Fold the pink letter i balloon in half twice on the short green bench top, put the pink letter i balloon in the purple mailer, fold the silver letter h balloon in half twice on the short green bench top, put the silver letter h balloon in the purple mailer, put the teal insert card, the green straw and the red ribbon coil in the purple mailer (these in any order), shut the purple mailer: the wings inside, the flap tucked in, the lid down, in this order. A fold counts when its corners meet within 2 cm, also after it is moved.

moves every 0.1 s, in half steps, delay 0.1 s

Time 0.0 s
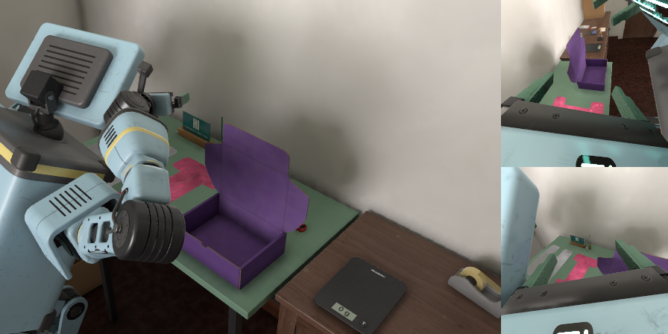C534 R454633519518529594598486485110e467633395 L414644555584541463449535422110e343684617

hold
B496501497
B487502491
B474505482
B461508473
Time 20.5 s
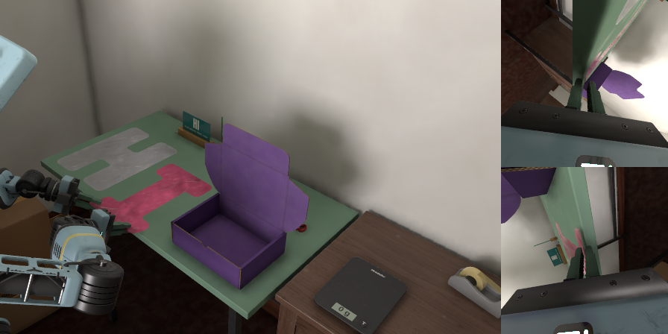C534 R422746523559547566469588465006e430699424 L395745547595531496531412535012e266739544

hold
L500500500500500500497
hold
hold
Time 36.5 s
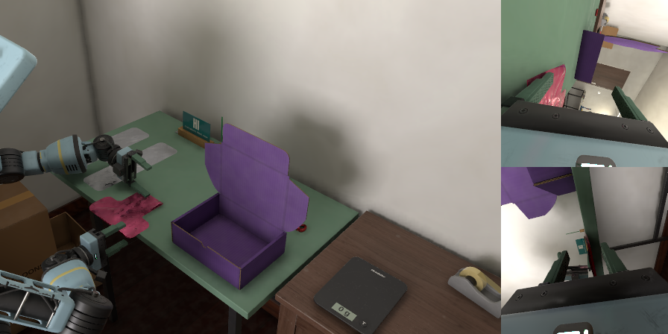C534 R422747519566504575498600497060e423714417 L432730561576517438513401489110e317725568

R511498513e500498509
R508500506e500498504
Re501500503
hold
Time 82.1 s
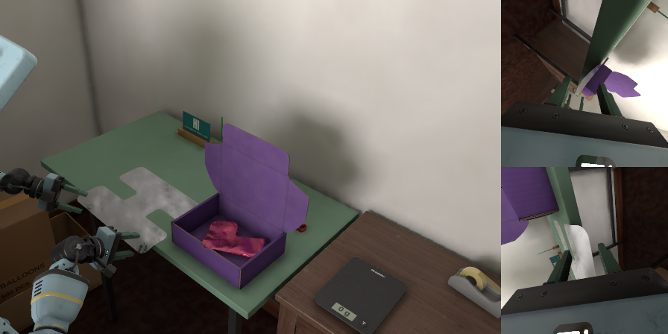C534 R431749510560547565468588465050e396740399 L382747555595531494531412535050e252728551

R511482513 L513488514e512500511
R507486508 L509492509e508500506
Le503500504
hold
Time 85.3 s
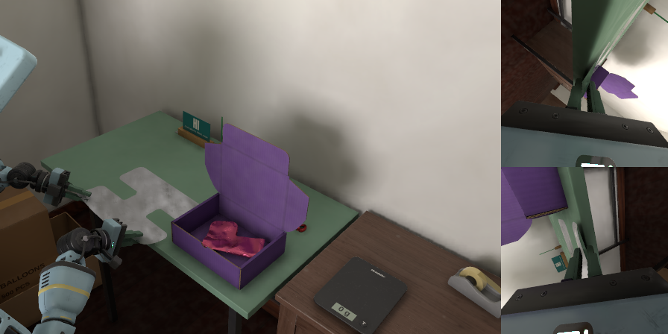C534 R433746512560547565468588465011e398739402 L384745557595531494532412535011e254728553

hold
R500500500500500500497 L500500500500500500497
hold
hold
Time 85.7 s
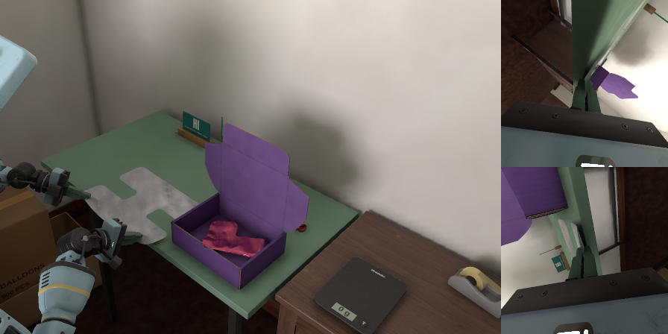C534 R433746512560547565468588465002e398739402 L384745557595531494532412535002e254728553

hold
R500486500495500504500 L498486499495500504500
R500468500488500510507 L498468499488500510500
R500446500481500515500 L498446499481500515500
R500432500475498521500 L498430499475498521500
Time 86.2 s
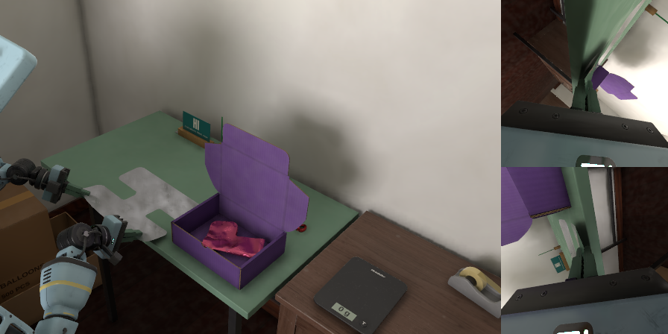C534 R433739512556556561463583459002e403736407 L384739557592537491537417542002e256728554

R498424499474498525500 L495422497474498525500e535488545
R496422495471500525500 L492422494471498525500e537476558
R489414490471500525500 L488414489472498524500e543466565
R486410484472500524500e540432575 L486410484475500523500e544460568
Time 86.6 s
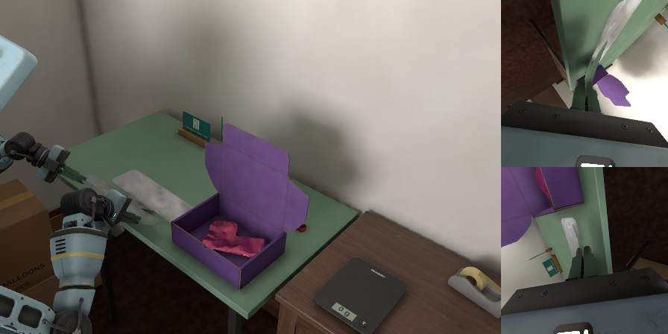C534 R432724511544574550451567445002e412725423 L382723556585549484549433556002e264724565

R483414480474500520500e548418559 L485412481475500521500
R483420480476500519500e570388530 L484418483478500520500
R485422481476500519500e586356504 L485418481476500519500
R484418478475502521500e574342496 L484414478475500521500
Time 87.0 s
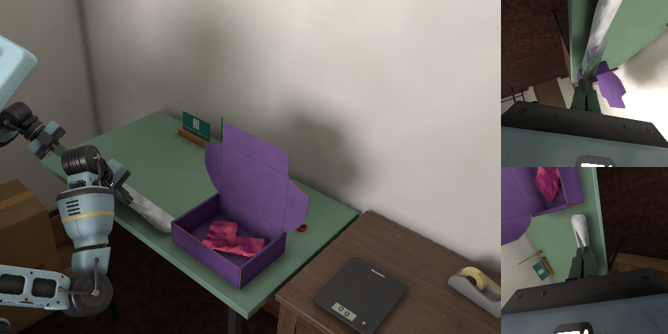C534 R428703507530589533442545433002e427701430 L378702551576560473559456568002e274713579

R485422476475502523500e551350497 L483418480475500521500
R484432478476502524500e530372500 L482430482475500521500
R488464485482502518500e515416492 L489464487481500515500
R497510494e509464482 L496508495
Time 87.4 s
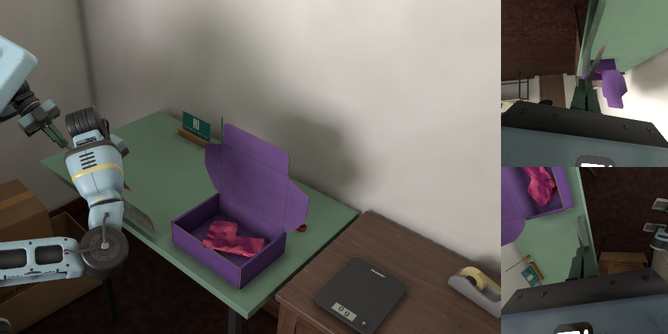C534 R424689503517597519436526428002e434674430 L375688547567565464564475573002e282703587

R508538506500500500500e508488480 L507536508500502500500
R521538520507500495500e507492481 L518538521505502494500
R533522535512500490500e505480487 L532524535512500490500
R543510547516500486500e502472496 L542508549516498486500
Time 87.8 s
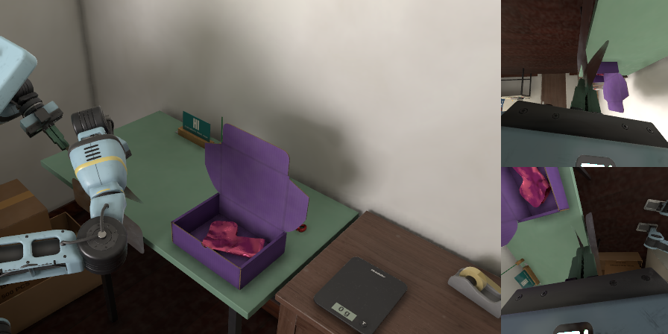C534 R427695506518596520436527428002e436671426 L377694550568564464564473572002e281707584

R550500555520500483500e501482498 L547500556520500483500
R553498559521498482500 L548500559521500482500
R553496559522498480500 L550498560521500482500
R553498559522500480500e494518515 L550496560521498482500
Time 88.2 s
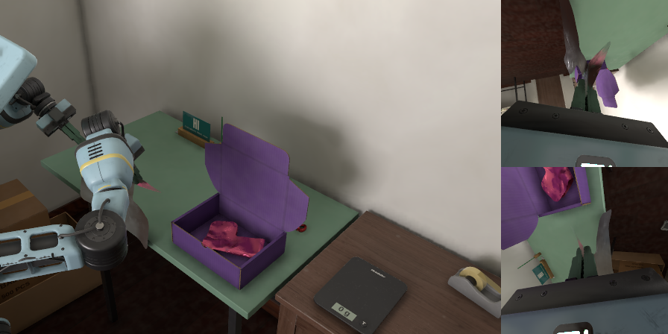C534 R437695518529590533441544433002e435669428 L388695562576559473559455567002e285709584

R553498559521500482500e493520519 L548498559521498482500
R553500559522500480500 L548500559523500482500
R543516547515500485500 L540518548515500488500
R525546526505500496500 L522546527504498497500
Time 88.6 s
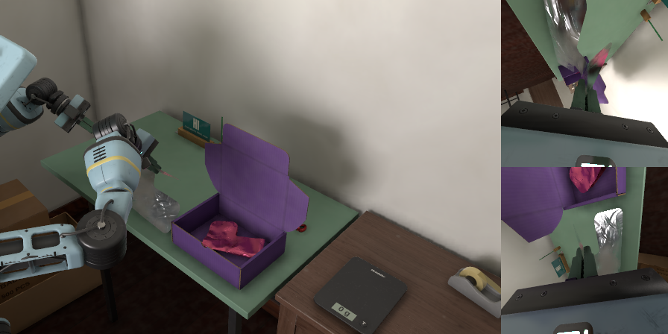C534 R448696530540579546447561441002e434673432 L399695574583553481553439559002e290711583

R511568510496500503500 L507566513495498504500
R504574502493500505500 L502574505493498505500
R503566499493502505500 L499564502495500506500
R503550499494502503500 L497548501495500504500
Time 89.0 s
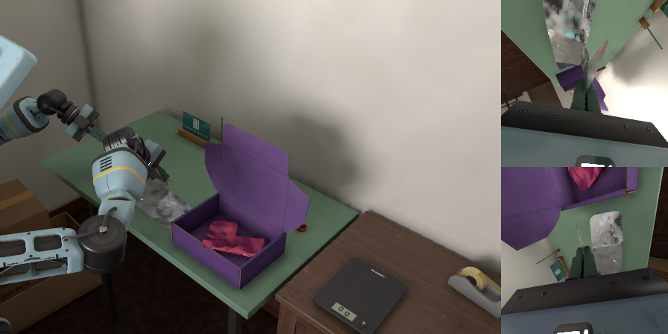C534 R450709532538581544446558439002e432679433 L401709577582554480554442561002e287716579

R503532499 L497528501496498503500
L497512501
R501504498500500500500
hold
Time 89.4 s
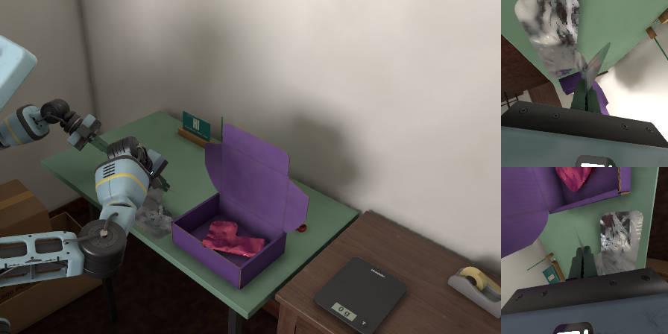C534 R450715532537583542445556438002e432681433 L401714577581555479554444562002e287717578

hold
hold
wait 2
R501504498505502496500 L499502502506500497500
R499508497510502489500 L499506502511502492500
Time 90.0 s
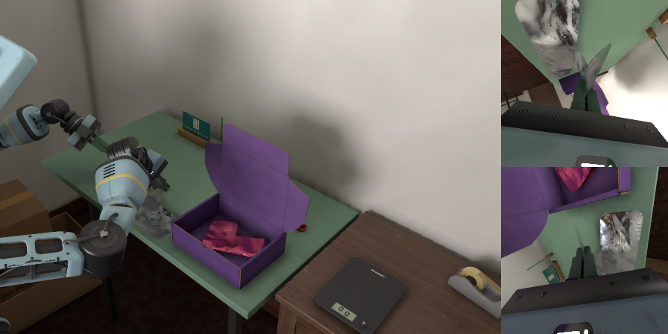C534 R450715532539581544446559440002e432682433 L401715577582554480553441561002e286717578

R497512496515502483500 L496510503516504486500
R496514495522504480500 L498512504522504480500
R494518495525504477500e503532468 L498514504525504477500
R493518496526504475500 L498516504526502475500
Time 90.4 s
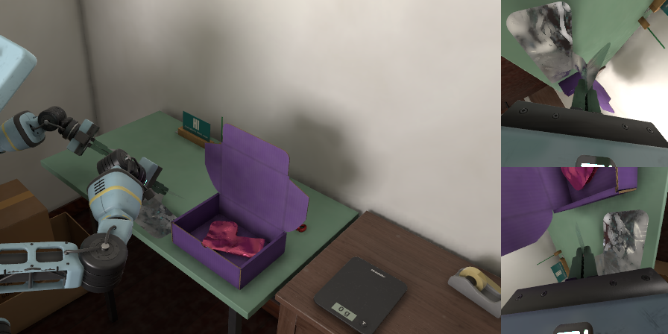C534 R449719531552566555455575452002e433688427 L401718577589544485545425548002e281721574

R491518495526504475500 L496518503526502475500
R490522493526504475500 L495520502526504475500
R490528493526502475500 L493524496526502475500
R489532492524500476500 L490532493525500477500
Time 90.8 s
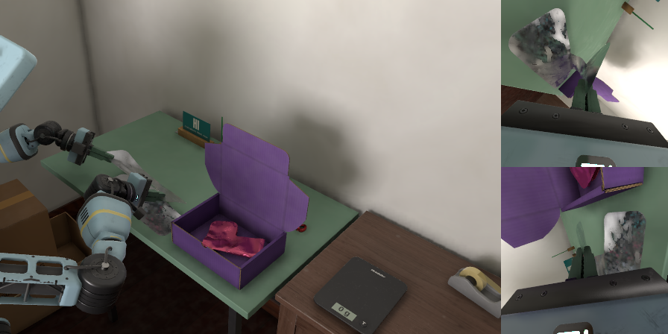C534 R447723530562546563467589467002e431698421 L400722577595531490532411533002e274726568

R486536488515500483500 L486538488517500484500
R483538485 L483540485
R482542482495500504500 L482542482495500504500
R484542483489500512500e501502494 L482542482486500513500
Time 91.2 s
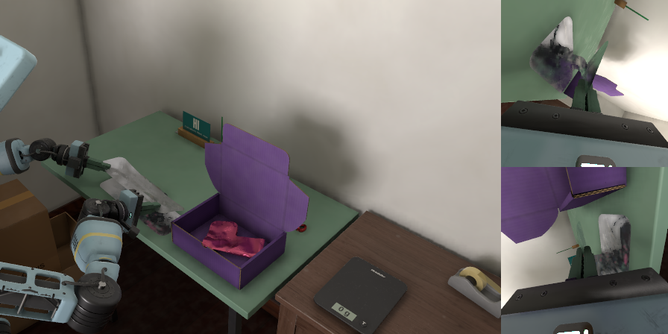C534 R444732527565539565473592472002e428706417 L397731574596526492527408528002e268728562

R487534486487500511500 L487534486486498513500
R491524491491500509500 L491522491492500507500
R496512495 L496512495
L498504499499500502500
